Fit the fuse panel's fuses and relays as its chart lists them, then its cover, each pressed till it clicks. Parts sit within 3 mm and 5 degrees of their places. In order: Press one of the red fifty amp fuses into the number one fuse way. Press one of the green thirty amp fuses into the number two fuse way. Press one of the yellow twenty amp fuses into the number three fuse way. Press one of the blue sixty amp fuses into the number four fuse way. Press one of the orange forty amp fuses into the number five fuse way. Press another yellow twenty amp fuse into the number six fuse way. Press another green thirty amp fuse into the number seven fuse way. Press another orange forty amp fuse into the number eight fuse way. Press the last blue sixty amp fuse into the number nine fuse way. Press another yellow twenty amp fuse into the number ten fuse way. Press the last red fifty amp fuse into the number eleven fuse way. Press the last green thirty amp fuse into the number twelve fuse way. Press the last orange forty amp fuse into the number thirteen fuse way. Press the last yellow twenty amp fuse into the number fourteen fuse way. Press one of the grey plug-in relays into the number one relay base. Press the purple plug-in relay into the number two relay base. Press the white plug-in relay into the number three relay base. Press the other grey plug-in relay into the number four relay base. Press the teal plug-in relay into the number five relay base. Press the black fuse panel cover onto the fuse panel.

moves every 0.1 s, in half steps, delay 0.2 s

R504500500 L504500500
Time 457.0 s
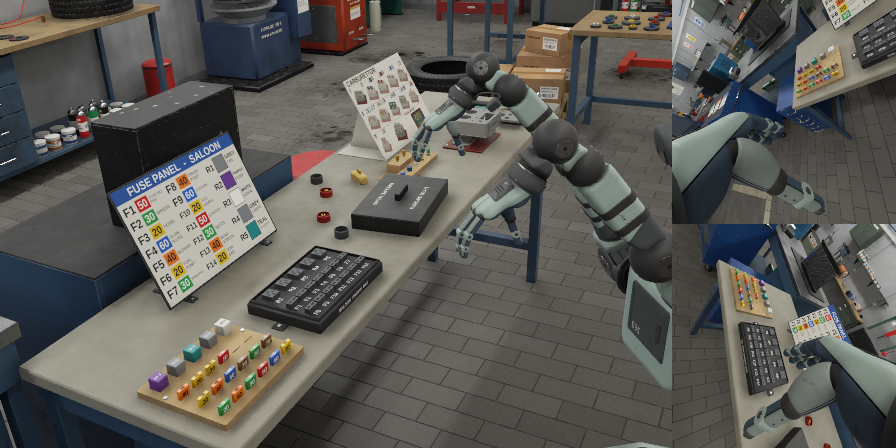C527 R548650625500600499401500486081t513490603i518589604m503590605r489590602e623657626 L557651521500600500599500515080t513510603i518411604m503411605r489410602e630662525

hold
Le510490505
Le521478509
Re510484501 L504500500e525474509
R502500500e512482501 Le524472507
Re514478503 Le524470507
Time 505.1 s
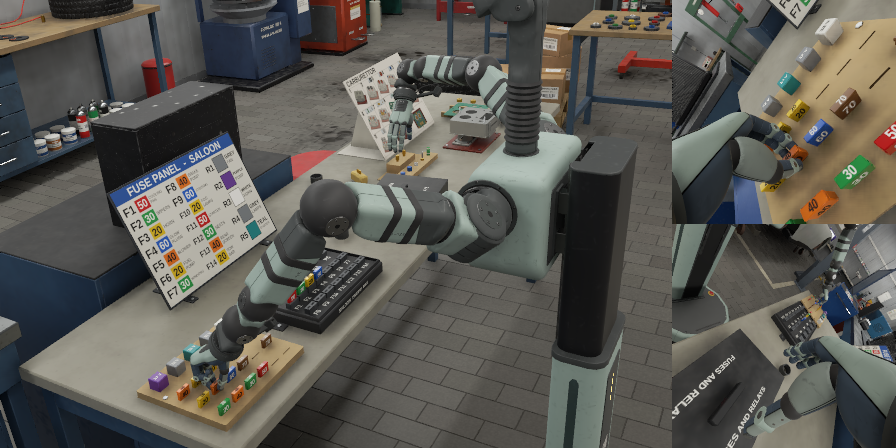C527 R537683736500600500461500408081t513490603i518589604m503590605r489590602e586627699 L429727534500600500587500451006t513470605i520451605m506453606r491466555e492624509

L502464498t500496499i500501500m499503499
L504438500t501489498i499502499m499506499r500500499
L508416506t502483495i499504498m499509497r500500497
L518416525t502480492i498507496m499510495e533444508
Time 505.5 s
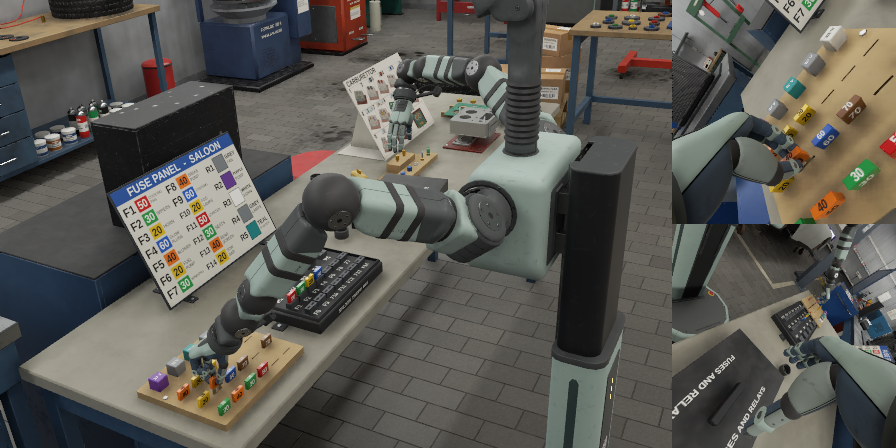C527 R537683736500600500461500408081t513490603i518589604m503590605r489590602e586627699 L429722534500600500587500451005t512471605i520453606m505453605r491466555e493621509

L531440556t502482493i498508496
L543468582i498509497m500511495r500500498
L548488593500498502500t501483493i499509497r500500498
L550498597r500500498
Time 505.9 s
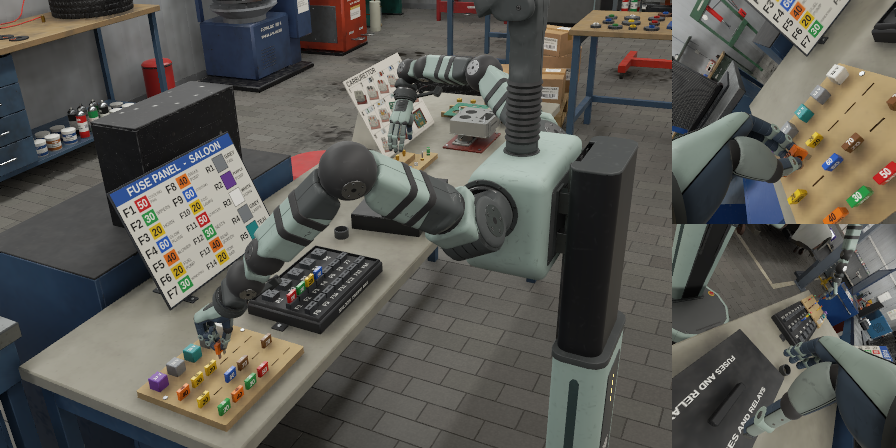C527 R537683736500600500460500408081t513490603i518589604m503590605r489590602e586627699 L433707543500600500587501451002t513468605i519452605m504454606r491466552e500609511

L552500595
L552498593r500499498
L552498593502500502500
L550498593
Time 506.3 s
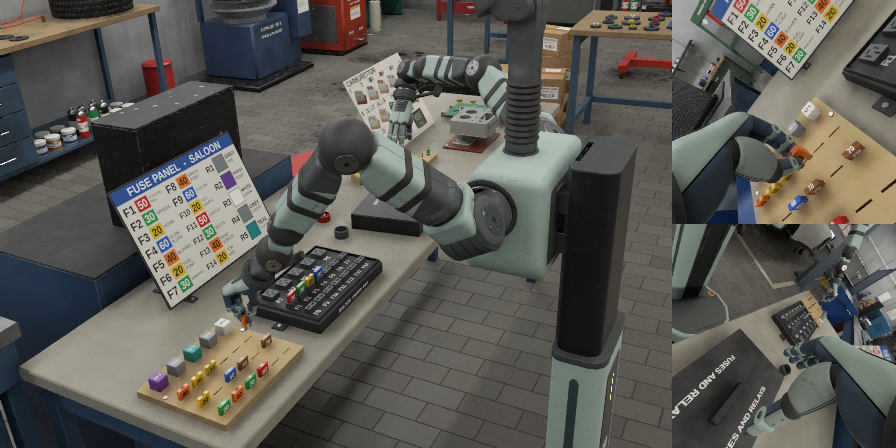C527 R537683736500600500461500408081t513490603i518589604m503590605r489590602e586627699 L444707564499600500588501452002t513469605i520453605m508454606r491466550e500603522

L550498593m497511494r500499498
L550498595500498500500
L550498593e509496590
L550498593502498502500
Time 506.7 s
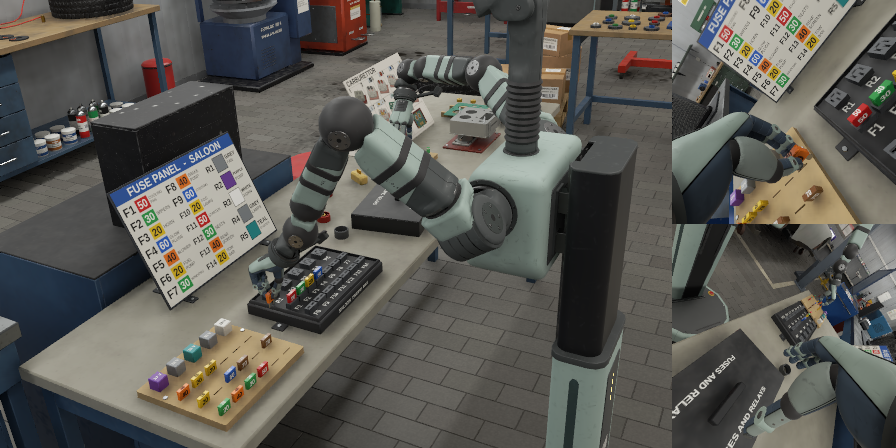C527 R537683736500600500461500408081t513490603i518589604m503590605r489590602e586627699 L454706585498600501588503452002t513469605i520453605m508454606r491465548e500600538

L550498593
L550498593
L550498593500498502500
L550496591
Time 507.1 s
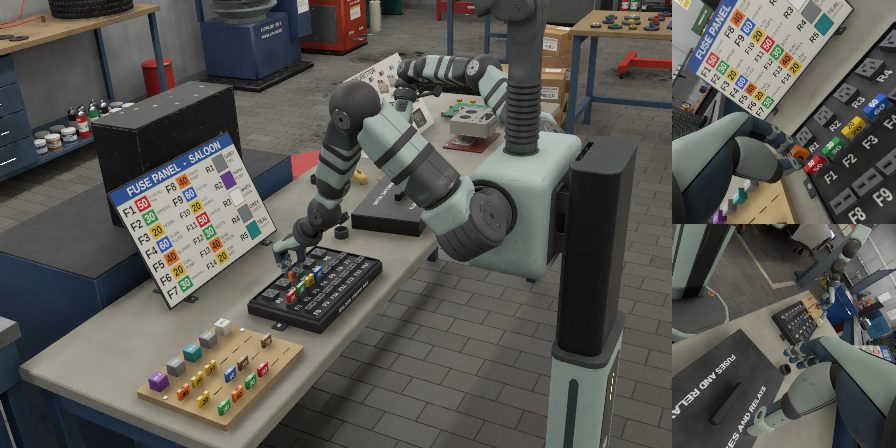C527 R537683736500600500461500408081t513490603i518589604m503590605r489590602e586627699 L465706606497600502588504453002t513469605i520454605m508454606r491464547e504599558

L550498591502500502500
L545506585
L541522576e512538559
L529536556t501482493i498507497m496512493e489548545
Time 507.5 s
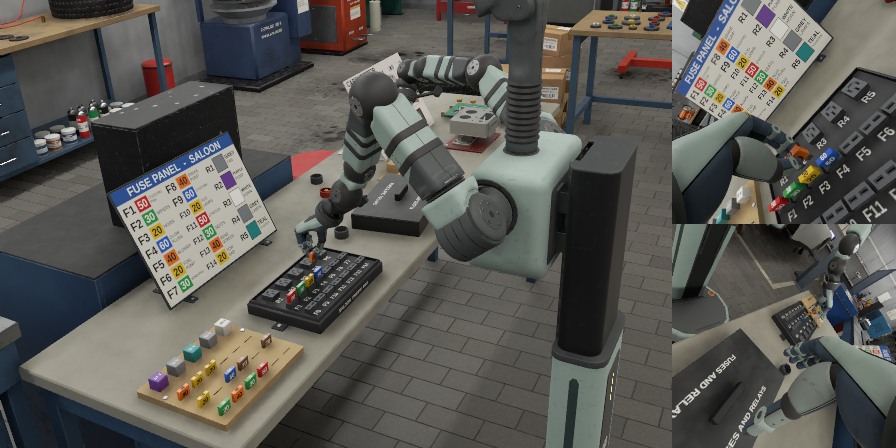C527 R537683736500600500461500408081t513490603i518589604m503590605r489590602e586627699 L476706627495600502588505453002t513469605i520454605m508454606r491464547e513600576

L514546525502498500500e482548533
L504538504e487534523
Lm502509495e495516512
Lm503507496
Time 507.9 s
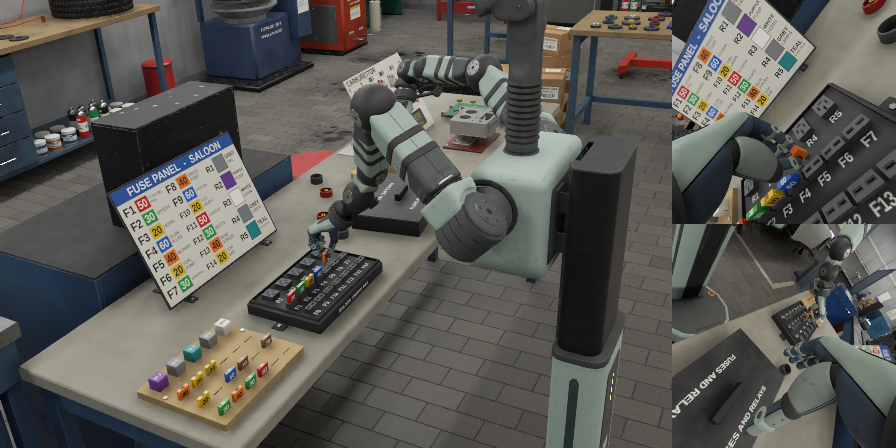C527 R537684736500600500460500408081t513490603i518589604m503590605r489590602e586627699 L481714637496600502589505454002t514469605i520453605m501456605r491464547e513609586

L502498498
hold
L500500496500508500500t499482493m501509496
L500500496502520500500
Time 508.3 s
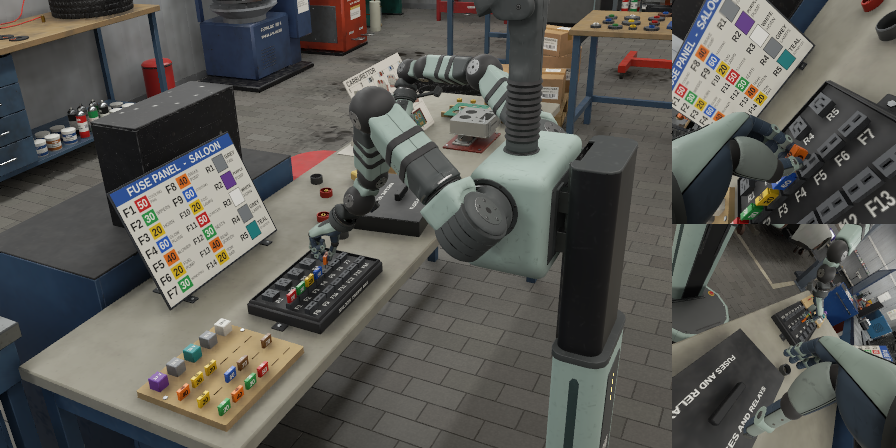C527 R537683736500600500461500408081t513490603i518589604m503590605r489590602e586626699 L481715637495600503589505454002t514469605i519453605m504456605r491464547e513610587

L500500494502528498500
L498500494502530496500
L500500496502524496500
L500502496502512498500t498482493m499509495
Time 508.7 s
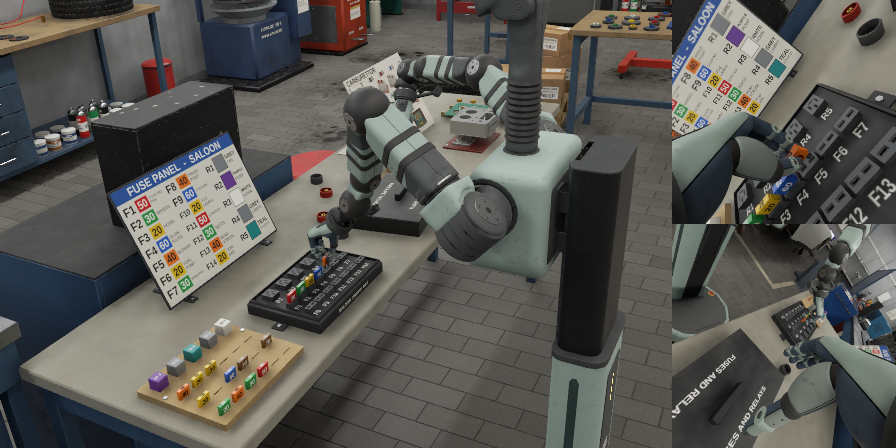C527 R537683736500600500461500408081t513490603i518589604m503590605r489590602e586626699 L481716636497600504581505441002t514469605i520453605m506455605r491464547e510610584

L502504498
L502504498
L502508498
L500512496
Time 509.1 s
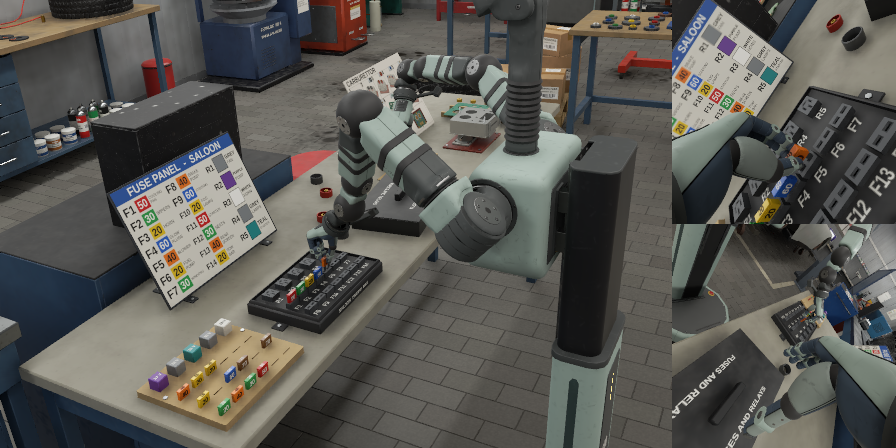C527 R537683736500600500461500408081t513490603i518589604m503590605r489590602e586626699 L481717636498600505576504435002t514469605i520453605m506455605r491464547e507610581

L500514496
hold
Lt497482493
hold
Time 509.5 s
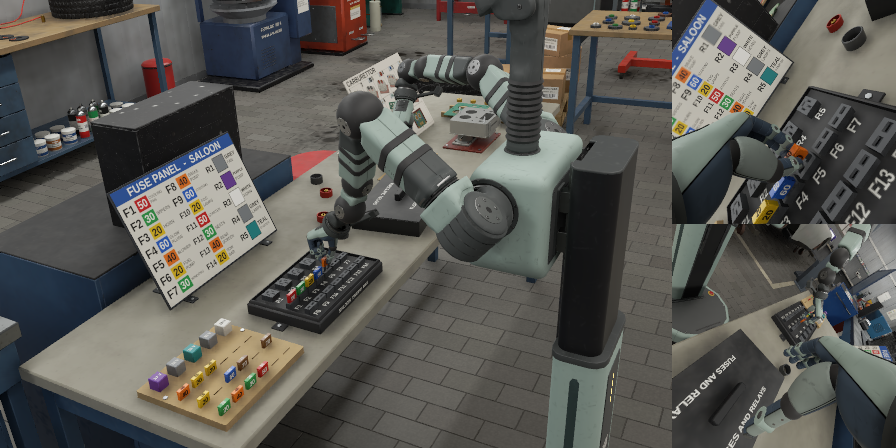C527 R538683736500600500460500408081t513490603i518589604m503590605r489590602e586626699 L480717637498600506576505435002t514469605i520453605m507456605r491464547e506611581

hold
L502500494
L504490494
L502492496
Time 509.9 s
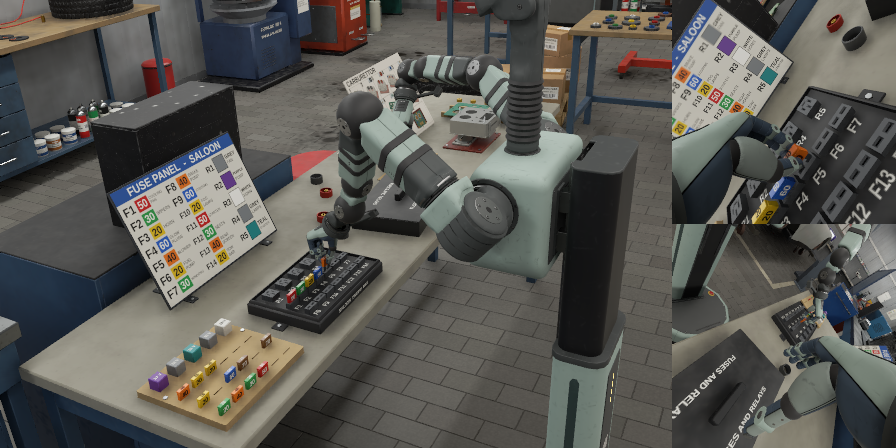C527 R537683736500600500461500408081t513490603i518589604m503590605r489590602e586627699 L480717637498600505576505435002t514469605i520453605m507456605r491464547e506611581

Lt497482493i499506498m498510495
L502496496
hold
hold
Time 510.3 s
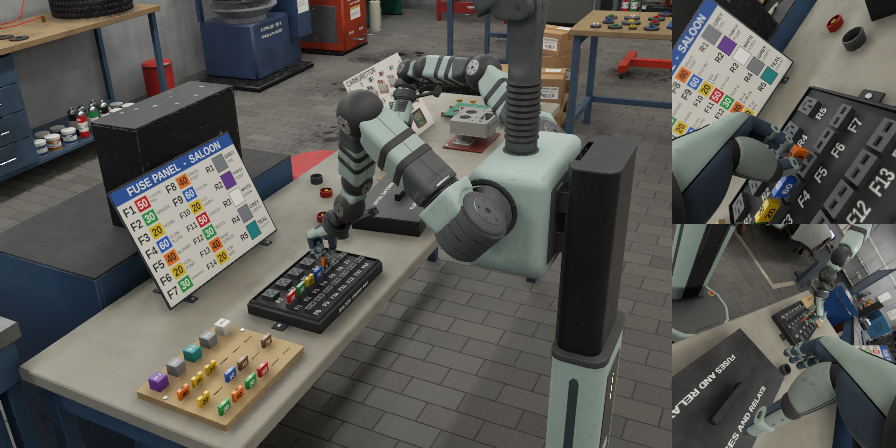C527 R537683736500600500461500408081t513490603i518589604m503590605r489590602e586626699 L481716636499600505576504435002t513469605i520453605m507455605r491464547e507610581

hold
L500498498498488504500
L498498498496478506500
L500500498496484504500
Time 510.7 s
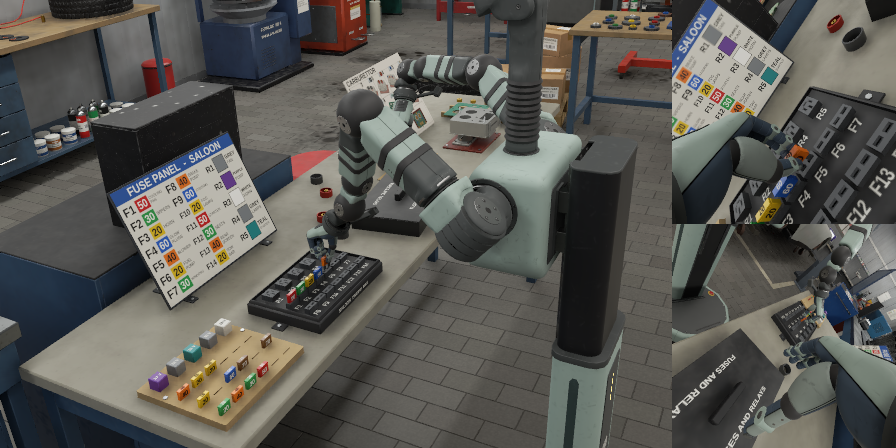C527 R537683736500600500460500408081t513490603i518589604m503590605r489590602e586626699 L480716636498600505577504436002t513469605i520453605m507455605r491464547e507610581

L502504498
L500506496
L500506496
L500510496
